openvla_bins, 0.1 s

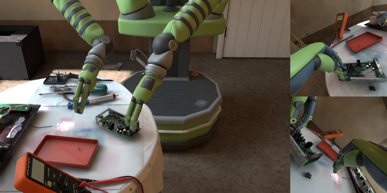R -214 42 995, -30 95 6, -10 3 -99, 0, tips 15 33 146, 23 43 143, 6 44 144. L -35 77 938, -24 83 50, 26 -44 86, 24, tips 15 -20 147, 24 -56 146, 6 -61 143. Camera 604, -2 -85 -52

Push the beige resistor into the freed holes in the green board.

128 128 128 128 128 128 0 128 128 128 128 128 128 128 128 128 128 128 128 127 128 129 18 128 128 128 128 128 128 128 128 128
